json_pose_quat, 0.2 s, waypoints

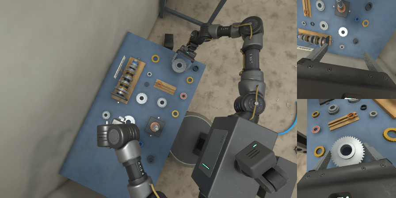R 422 -439 48, 12 75 -65, 99 -17 0, 100. L 572 94 403, 0 0 -100, 0 100 0, 110. Camera 467 -16 1231, 5 -10 -99, -91 -41 0
{"right": {"position": [0.422, -0.439, 0.048], "rotation": [0.271, -0.694, -0.586, -0.319], "gripper": 0.100}, "left": {"position": [0.572, 0.094, 0.403], "rotation": [0.001, 0.000, -1.000, -0.001], "gripper": 0.110}}

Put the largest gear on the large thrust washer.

{"right": {"position": [0.420, -0.399, 0.094], "rotation": [0.281, -0.677, -0.601, -0.317], "gripper": 0.088}, "left": {"position": [0.571, 0.096, 0.404], "rotation": [0.000, 0.000, -1.000, 0.000]}}
